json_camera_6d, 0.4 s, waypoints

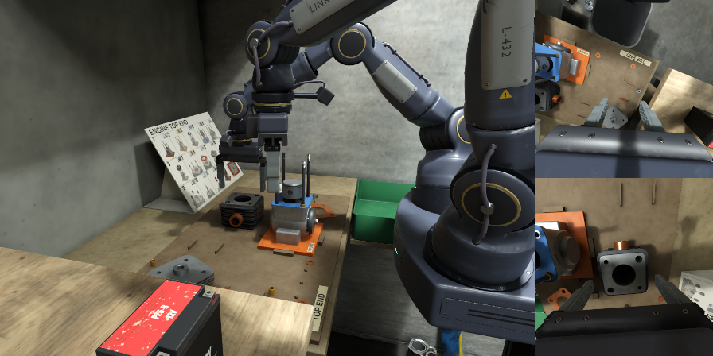R -71 20 965, 1 95 31, -97 -7 24, 110. L 11 2 608, 1 95 32, -2 32 -95, 56. Base. Camera 1242, -1 -95 -31
{"right": {"position": [-0.071, 0.020, 0.965], "rotation": [-0.250, 0.305, -0.919, -0.968, -0.065, 0.242], "gripper": 0.110}, "left": {"position": [0.011, 0.002, 0.608], "rotation": [1.000, -0.004, -0.027, -0.024, 0.317, -0.948], "gripper": 0.056}, "base": [0.000, 0.000, 0.000]}

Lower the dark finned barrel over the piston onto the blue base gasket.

{"right": {"position": [-0.071, 0.071, 0.981], "rotation": [-0.250, 0.306, -0.919, -0.968, -0.065, 0.242], "gripper": 0.110}, "left": {"position": [0.010, 0.002, 0.608], "rotation": [1.000, -0.004, -0.027, -0.024, 0.316, -0.948], "gripper": 0.056}, "base": [0.000, 0.000, 0.000]}
